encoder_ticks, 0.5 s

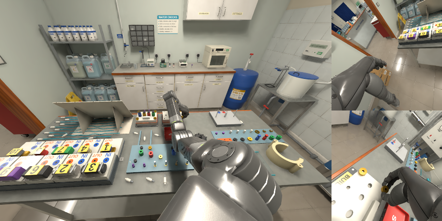R joints 39 24 29 62 -40 -104 80, 391 -636 76, 1 0 -100, -62 -79 -1, 14, tips 14 32 124, 24 61 125, 6 61 124, -10 41 57, -22 41 51. L joints 66 105 -20 100 105 -98 4, 260 524 485, 0 0 -100, -100 0 0, 96, tips 15 12 123, 21 -106 124, 4 -106 125, -13 -107 122, -28 -104 102. Torso joints 384. Base. Head -48 38. Camera 47 -63 640, 53 -59 -61, -75 -67 0
2497,2326,2378,2757,1598,861,2956,14,14,32,124,24,61,125,6,61,124,-10,41,57,-22,41,51,2799,3247,1824,3183,3244,936,2099,96,15,12,123,21,-106,124,4,-106,125,-13,-107,122,-28,-104,102,384,0,0,2048,1500,2475

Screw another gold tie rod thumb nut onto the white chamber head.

2497,2323,2379,2762,1591,865,2942,16,14,30,124,24,63,125,6,62,124,-11,42,56,-21,41,51,2799,3247,1825,3183,3244,936,2099,96,15,12,123,21,-106,124,4,-106,125,-13,-107,122,-28,-104,102,384,0,0,2048,1500,2475
